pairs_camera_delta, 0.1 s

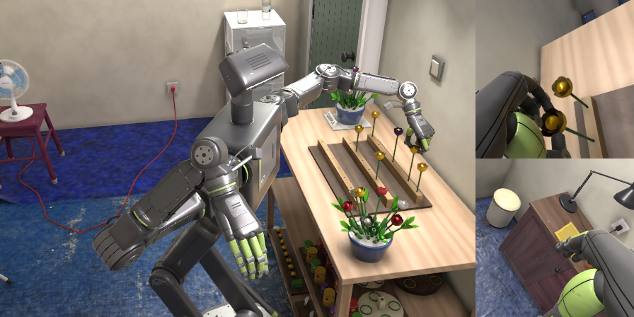R 16 196 1030, 1 85 53, 57 43 -70, 96, tips 15 -12 123, 21 106 124, 4 106 125, -13 107 122, -28 104 102. L 650 -25 1824, 1 84 54, -46 -47 75, 15, tips 17 -25 106, 17 -66 108, 6 -44 66, -10 -41 59, -22 -41 54. Base. Camera 1149, -2 -85 -53

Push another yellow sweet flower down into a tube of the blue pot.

R: position x=+0 y=+0 z=+0 thumb thumb_x=+0 thumb_y=+0 thumb_z=+0 | L: position x=-9 y=-28 z=-35 rotation rx=-0.8 ry=+1.4 rz=+1.5 grip=-1 thumb thumb_x=+0 thumb_y=+1 thumb_z=+0 index index_x=+0 index_y=+2 index_z=+0 middle middle_x=+0 middle_y=+0 middle_z=+2 ring ring_x=+0 ring_y=+0 ring_z=+1 little little_x=+1 little_y=+0 little_z=+0
